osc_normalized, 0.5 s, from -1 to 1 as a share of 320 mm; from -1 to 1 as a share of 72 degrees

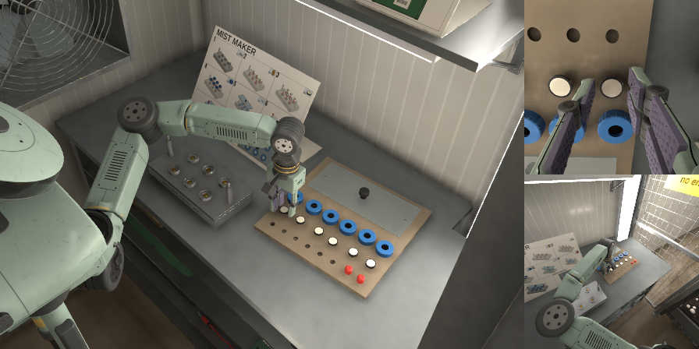R 709 -116 38, 0 0 -100, -12 99 0, 35. Camera 33 -721 1074, 49 50 -71, 71 -70 0

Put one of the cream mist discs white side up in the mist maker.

[0.000, 0.000, 0.000, 0.000, 0.000, 0.000, 0.70]
